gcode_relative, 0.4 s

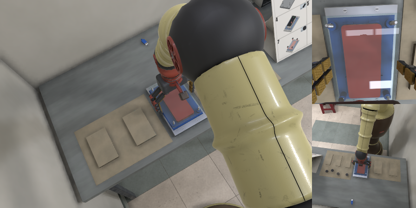R 506 -359 35, -1 0 -100, -46 -89 0, 131. Base. Camera 236 -28 900, 33 -29 -90, -82 -55 -13

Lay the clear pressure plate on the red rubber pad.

G91 G1 X0.0 Y1.3 Z0.0 A0.0 B0.0 C0.0 S132.0
